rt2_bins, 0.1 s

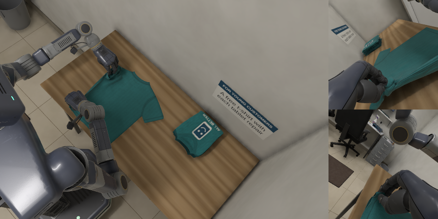R 282 134 854, 0 27 -96, 0 96 27, 0, tips 18 49 120, 23 58 126, 5 53 124, -13 49 122, -27 51 109. L 521 146 873, -1 -24 -97, -7 97 -24, 0, tips 14 -57 117, 23 -51 124, 3 -57 125, -13 -51 122, -28 -53 109. Base. Camera 100 -472 2163, 34 20 -92, 69 -71 10

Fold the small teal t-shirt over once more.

0 127 132 127 126 128 128 255 128 128 128 128 128 128 128 128 128 128 128 128 128 128 128 127 132 126 128 128 128 255 128 128 128 128 128 128 128 128 128 128 128 128 128 128 128 128 128 128
